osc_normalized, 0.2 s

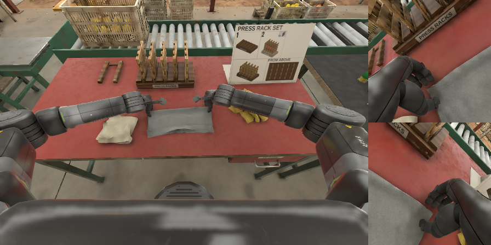R 530 -124 827, 0 0 -100, 100 9 0, 32, tips 15 23 124, 21 70 125, 4 70 125, -13 71 122, -27 73 109. L 501 176 827, 0 0 -100, -100 -9 0, 32, tips 15 -23 124, 21 -70 125, 4 -70 125, -13 -71 122, -28 -73 109. Base. Head 0 57. Camera 68 0 1416, 53 0 -85, 0 -100 0

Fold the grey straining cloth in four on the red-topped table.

[-0.003, 0.005, -0.036, 0.000, 0.000, 0.000, 0.34, 0.000, 0.000, 0.000, 0.000, 0.000, 0.000, 0.000, 0.000, 0.000, 0.000, 0.000, 0.000, 0.000, 0.000, 0.000, 0.000, -0.009, -0.037, 0.006, 0.007, 0.001, 0.33, 0.000, 0.000, 0.000, 0.000, 0.000, 0.000, 0.000, 0.000, 0.000, 0.000, 0.000, 0.000, 0.000, 0.000, 0.000, 0.000, 0.000, 0.000, 0.000, 0.000]
